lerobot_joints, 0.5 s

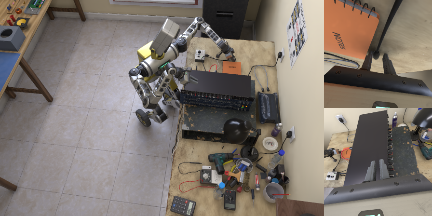R joints 97 18 -38 94 -99 99 21, 455 -11 1124, 46 58 -67, 78 -62 0, 12. L joints 99 114 -105 121 52 -70 66, 310 578 767, 36 45 -82, -79 62 0, 29. Torso joints 227. Base. Camera 1209 -792 2587, -43 29 -85, 63 77 -6
{"right_j1.pos": 97.2, "right_j2.pos": 18.0, "right_j3.pos": -38.4, "right_j4.pos": 94.0, "right_j5.pos": -99.5, "right_j6.pos": 99.2, "right_j7.pos": 21.4, "right_grip.pos": 11, "left_j1.pos": 98.8, "left_j2.pos": 113.9, "left_j3.pos": -104.7, "left_j4.pos": 120.6, "left_j5.pos": 51.9, "left_j6.pos": -69.5, "left_j7.pos": 66.1, "left_grip.pos": 26, "t1.pos": 226.8, "forward.pos": 0.0, "left.pos": 0.0, "turn_left.pos": 0.0}

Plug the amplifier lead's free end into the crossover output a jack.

{"right_j1.pos": 97.2, "right_j2.pos": 18.0, "right_j3.pos": -38.4, "right_j4.pos": 94.0, "right_j5.pos": -99.5, "right_j6.pos": 99.2, "right_j7.pos": 21.4, "right_grip.pos": 11, "left_j1.pos": 98.5, "left_j2.pos": 114.5, "left_j3.pos": -104.5, "left_j4.pos": 121.8, "left_j5.pos": 51.6, "left_j6.pos": -69.9, "left_j7.pos": 66.7, "left_grip.pos": 26, "t1.pos": 226.8, "forward.pos": -0.1, "left.pos": 0.0, "turn_left.pos": 0.0}
